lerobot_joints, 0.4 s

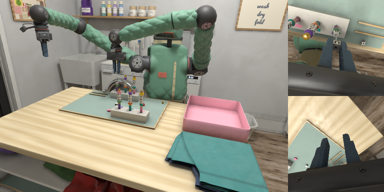R joints 19 121 -11 98 120 -95 52, 518 -738 1151, 0 0 -100, -77 -64 0, 28. L joints 130 -7 -95 102 -52 74 85, 419 -353 1043, 1 0 -100, -28 -96 0, 14. Torso joints 479. Camera 1542 -135 1322, -93 -3 -36, -5 100 3
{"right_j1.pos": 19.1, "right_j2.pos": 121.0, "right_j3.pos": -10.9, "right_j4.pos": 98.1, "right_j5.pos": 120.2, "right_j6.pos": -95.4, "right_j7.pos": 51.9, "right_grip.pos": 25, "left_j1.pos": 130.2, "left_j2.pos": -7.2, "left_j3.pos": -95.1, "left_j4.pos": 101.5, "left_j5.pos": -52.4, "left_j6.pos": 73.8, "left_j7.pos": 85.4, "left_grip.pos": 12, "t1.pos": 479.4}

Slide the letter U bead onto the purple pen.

{"right_j1.pos": 19.1, "right_j2.pos": 121.0, "right_j3.pos": -10.9, "right_j4.pos": 98.1, "right_j5.pos": 120.2, "right_j6.pos": -95.3, "right_j7.pos": 51.9, "right_grip.pos": 25, "left_j1.pos": 130.4, "left_j2.pos": -7.2, "left_j3.pos": -94.7, "left_j4.pos": 102.1, "left_j5.pos": -51.7, "left_j6.pos": 73.9, "left_j7.pos": 86.3, "left_grip.pos": 8, "t1.pos": 479.4}
